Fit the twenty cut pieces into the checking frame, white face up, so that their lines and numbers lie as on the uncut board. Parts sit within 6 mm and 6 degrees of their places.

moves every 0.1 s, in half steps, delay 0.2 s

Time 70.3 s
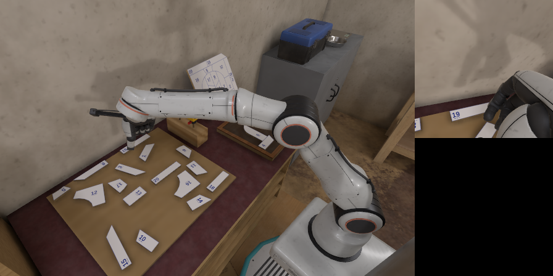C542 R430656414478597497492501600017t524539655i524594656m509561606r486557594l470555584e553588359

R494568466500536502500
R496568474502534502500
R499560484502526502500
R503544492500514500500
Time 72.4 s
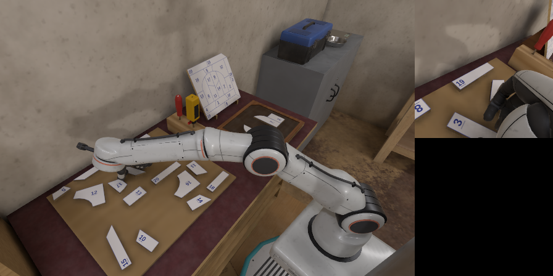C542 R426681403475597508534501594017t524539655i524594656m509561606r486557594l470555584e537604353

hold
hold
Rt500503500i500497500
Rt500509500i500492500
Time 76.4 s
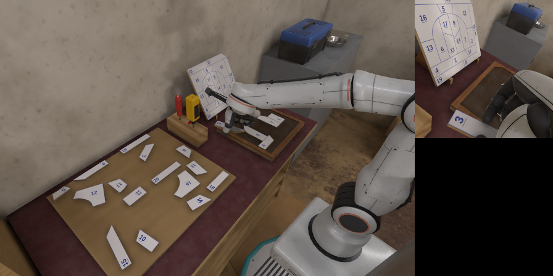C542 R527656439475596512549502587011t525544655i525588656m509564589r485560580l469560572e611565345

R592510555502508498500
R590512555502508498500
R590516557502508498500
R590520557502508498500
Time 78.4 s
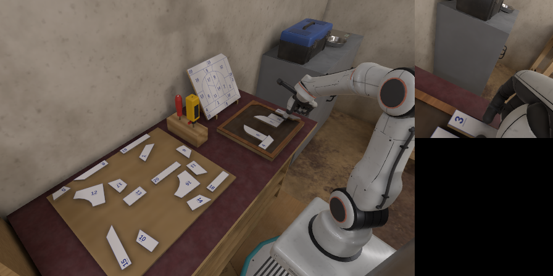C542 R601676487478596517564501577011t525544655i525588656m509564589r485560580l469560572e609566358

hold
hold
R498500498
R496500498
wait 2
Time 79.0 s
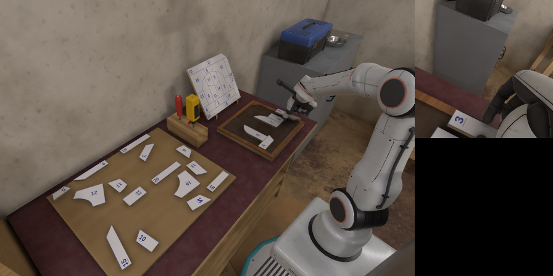C542 R601676487479596518564500577011t525544655i525588656m509564589r485560580l469560572e609566358

hold
R502504500498500502500
R502508500494500504500
R500508500
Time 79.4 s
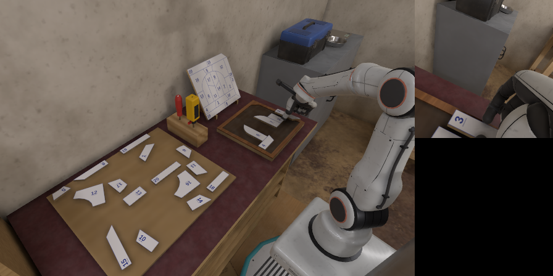C542 R600677487479596518564500577011t525544655i525588656m509564589r485560580l469560572e609566358

R500504498
R500504498
R502504498
R500502498
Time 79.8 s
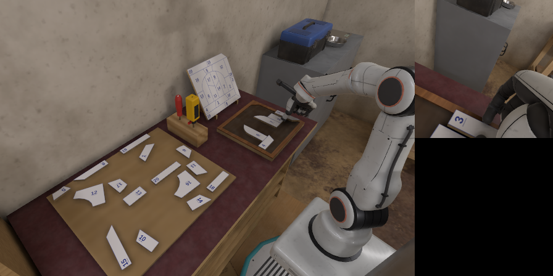C542 R601678487477596515564503576011t525544655i525588656m509564589r485560580l469560572e609566360

R498500498
R498502498
hold
R500504498t500514493r500501499
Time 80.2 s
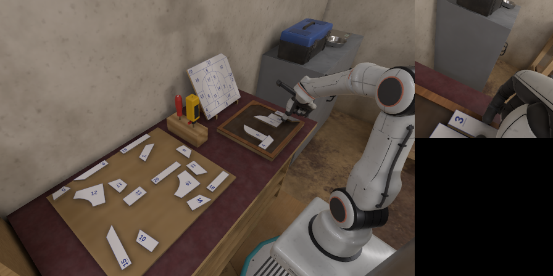C542 R600679487478596515564503577011t525544655i525588656m509564589r485560580l469560572e609566360

Rt500511495i502490496
R500502500t500504499i501497499r500501500
Rt500499500i500501500r500499500
Rt500498500
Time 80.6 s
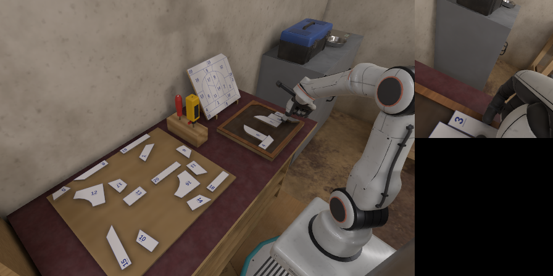C542 R600680487477596515564503576011t525544655i525588657m509564589r486561579l469560572e609566360

R500500498t500497500i499503500
Rt500498500m500499504r500499502l500499502
Ri500502500m500498509r500499505l501496504
Ri500501500m500498511r500498510l501498505
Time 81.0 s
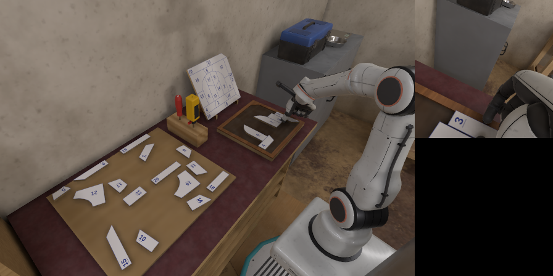C542 R600680487477596515564503576014t524541655i525590657m509564589r486559579l469560572e609566360

Rt500501500m500500509l501498508
Rm500500506
Rr500500503l501499506
Rm500500502r500500503l500500503
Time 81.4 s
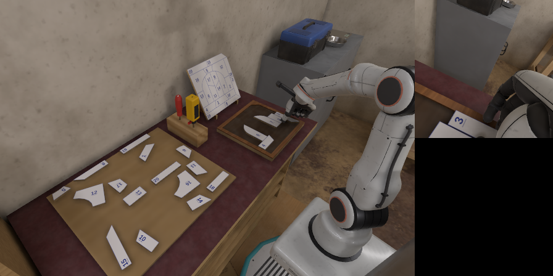C542 R600680487477596515564503576014t524541655i525591657m509562602r486557589l469556580e609566360

Rm500500502r500500503l501500502
R498496498
R492482495r500500501
R479468488
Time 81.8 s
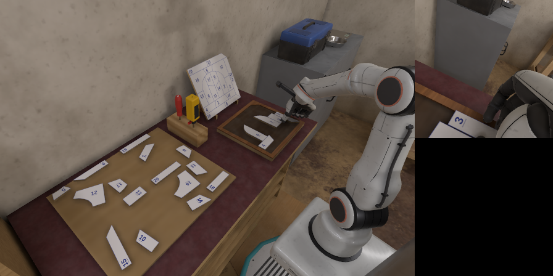C542 R600680487477596515564503576013t524542655i525591657m509562605r486557593l470556584e609566360

R452460474
R427462463t500497500i500503500
R409468453500504500500t499492500i499508500
R405478449500508500500t499490500i499509500
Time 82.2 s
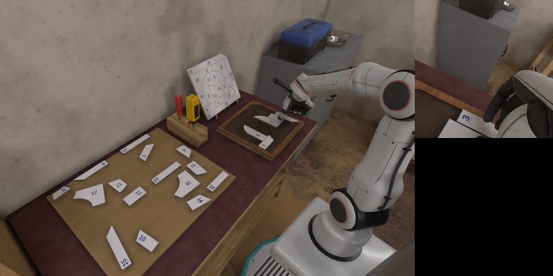C542 R593673483477596515565503576013t524542655i525592657m509562605r486557593l470556585e609565356

R404484445500508500500t499493500
R406488445500508500500
R406490443498508502500
R406490443498508502500
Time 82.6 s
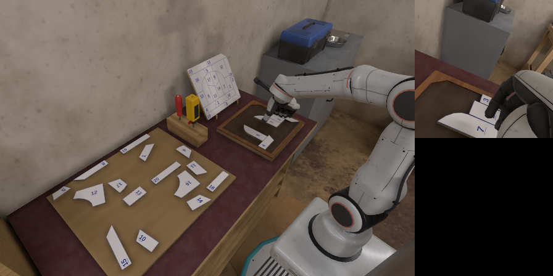C542 R573668472479596518569501572028t523532655i524601657m509562606r486557593l470556585e609565349

R408492443498508502500
R408496443498508502500
R404498443498508502500
R404500447500506502500
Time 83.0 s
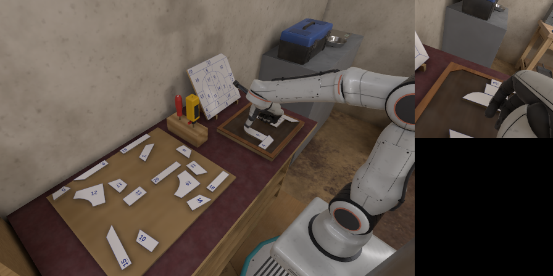C542 R553666459480596520574501567028t523532655i524601657m509562606r486557593l470556585e607565349

R403504449500506502500
R403506449498508500500
R403510451498508502500
R401514455498508502500
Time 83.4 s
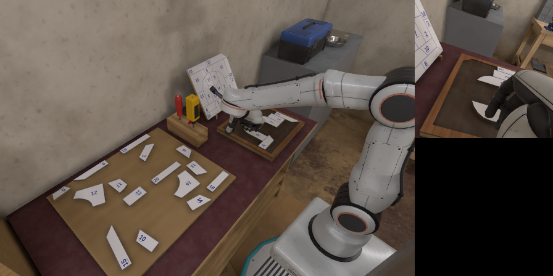C542 R532666447482596522578500562028t523532655i524601657m509562606r486557593l470556585e600566353

R401518459498508502500
R399520461500508502500
R398524463500508502500
R400528465500508502500
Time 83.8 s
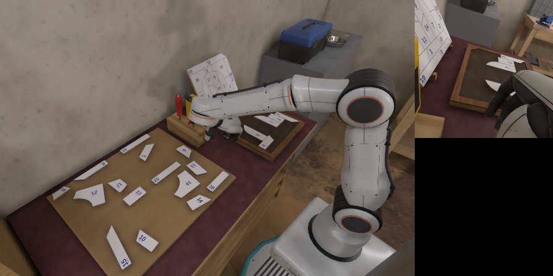C542 R511669438484596523582500557028t523532655i524601657m509562606r486557593l470556585e585569357

R404532469
R408536471500502502500
R431534479
R459530487
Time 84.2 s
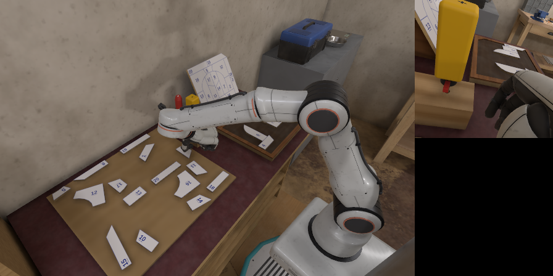C542 R489675430485596525585500552028t523532655i524601657m509562606r486557593l470556585e567578360

R482516497
R496506500
hold
hold
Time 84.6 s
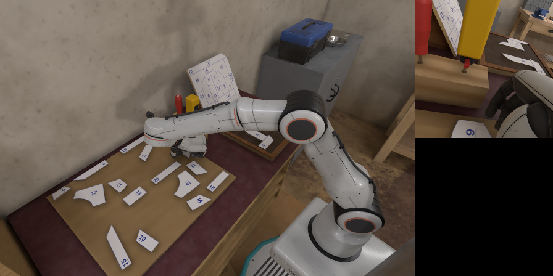C542 R481681427485596525585500552028t523532655i524601657m509562606r486557593l470556585e557585361

hold
hold
R504498500
R506496500
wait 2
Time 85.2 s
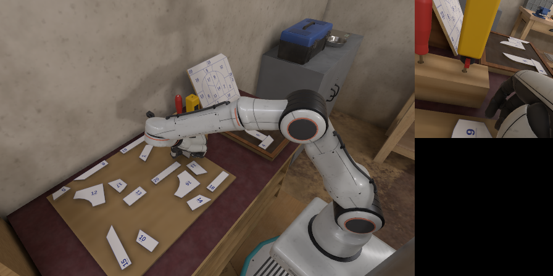C542 R481681427484596525585501552028t523532655i524601657m509562606r486557593l470556585e558584361

hold
R502504500
R502510500
R502512500
R502510500
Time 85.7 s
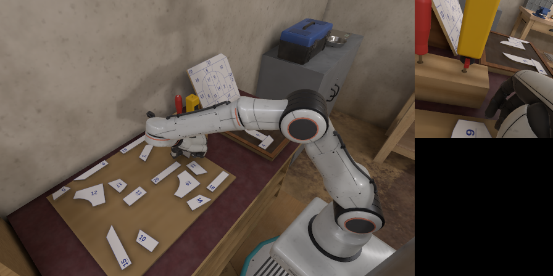C542 R481681427484596525585501552028t523532655i524601657m509562606r486557593l470556585e558584361

R502506498
hold
hold
R504498500t501506500i500498500
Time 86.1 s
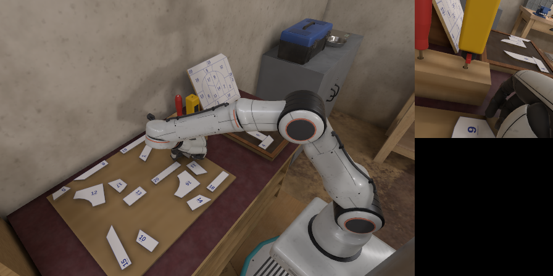C542 R481683427484596525585501552028t523532655i524601657m509562606r486557593l470556585e557585361

Rt501508500i501492500
Ri501489500
Ri500495500
Rt500501499i500498499m500500499
R502500500t500502498i501498498m500500497r500500498l500500498
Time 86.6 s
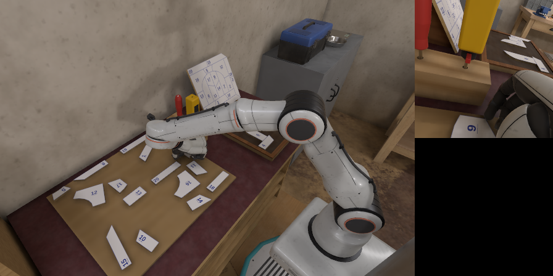C542 R481683427484596525585501552019t524538655i524594657m509562606r486557593l470556585e557585361

Rt500505498i501496498m500500496r500501496l500500497
Ri501495498m500500496r500500496l500500496
Rt500506498m500500496r500501496l500501497
Rt501507498i501494498m500500496l500501497
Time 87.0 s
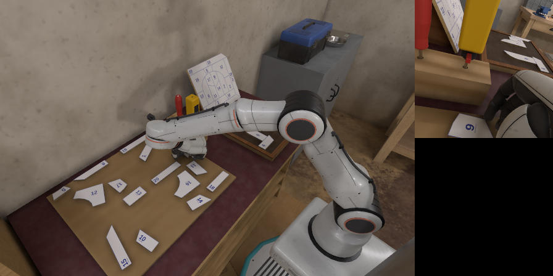C542 R481683427484596525585501552018t524538654i525593656m509562603r486557591l470556583e557585361

Ri501493498r499501497
R504496500t500508497i501492497m500501498l501500498
R504478500
R508456501t500510497i501491497m500500498r500501498l500501498
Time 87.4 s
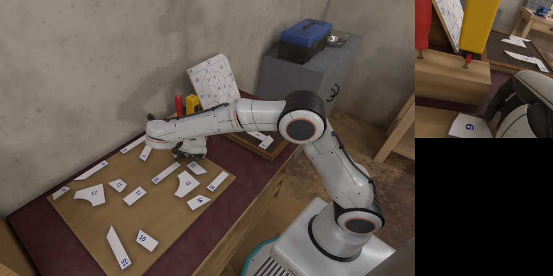C542 R481683427484596525585501552018t525538655i524593656m509562598r486558587l469557579e557585361

R520428499
R536412501t501511496i502489496m500500498r500501498
R560418502
R584438508500498500500t500512496i502488495m500501498r500501498l501500499
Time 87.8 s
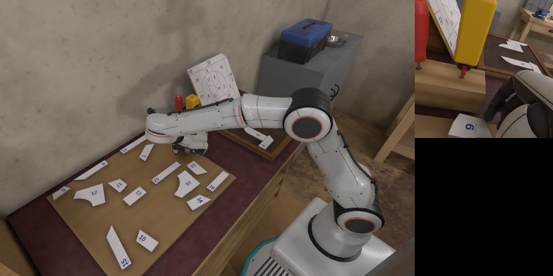C542 R483675427484596525585501552017t524539655i524594657m509562596r486559585l469558577e561582360

R601462515500496500500
R607484524500494498500t500513495i502487494m500500498l501501498
R604502538500492498500
R599510551500492498500t501514495i503485494m500500498r500501498
